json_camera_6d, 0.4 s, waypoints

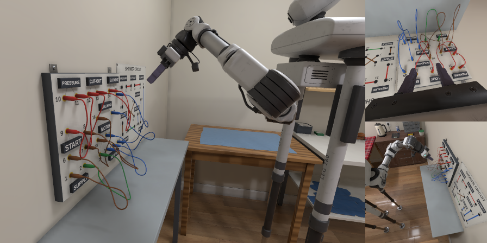R -107 -148 705, -69 72 13, 6 23 -97, 50. Base. Camera 1247, 6 -97 -24
{"arm": {"position": [-0.107, -0.148, 0.705], "rotation": [0.726, 0.659, 0.198, 0.055, 0.231, -0.971], "gripper": 0.050}, "base": [0.000, 0.000, 0.000]}

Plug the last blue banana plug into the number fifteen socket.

{"done": true}
